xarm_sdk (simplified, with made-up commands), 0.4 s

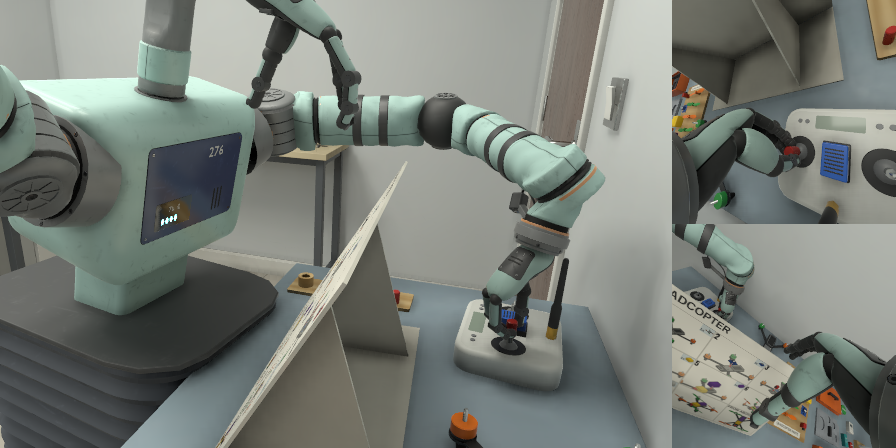R 358 -114 357, -8 0 -100, 100 0 -8, 81, tips 13 -10 103, 18 89 104, 3 90 105. L 562 110 70, 20 27 -94, 56 75 34, 8, tips 13 -28 104, 20 -48 105, 5 -48 105. Base. Camera 592 -529 402, -40 86 -32, 90 43 4
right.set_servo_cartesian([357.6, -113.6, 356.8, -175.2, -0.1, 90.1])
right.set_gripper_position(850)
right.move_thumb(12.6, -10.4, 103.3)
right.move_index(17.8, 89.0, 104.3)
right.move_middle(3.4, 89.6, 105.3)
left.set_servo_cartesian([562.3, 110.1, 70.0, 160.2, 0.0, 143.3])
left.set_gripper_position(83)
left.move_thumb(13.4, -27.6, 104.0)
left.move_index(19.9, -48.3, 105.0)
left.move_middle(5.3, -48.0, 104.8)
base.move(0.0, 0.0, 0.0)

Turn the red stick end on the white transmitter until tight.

right.set_servo_cartesian([357.7, -113.1, 356.9, -175.2, -0.1, 90.1])
left.set_servo_cartesian([561.9, 112.4, 69.5, 159.9, -0.3, 93.4])
left.set_gripper_position(0)
left.move_thumb(14.1, -39.1, 100.1)
left.move_index(18.3, -41.0, 102.3)
left.move_middle(5.0, -42.9, 102.8)
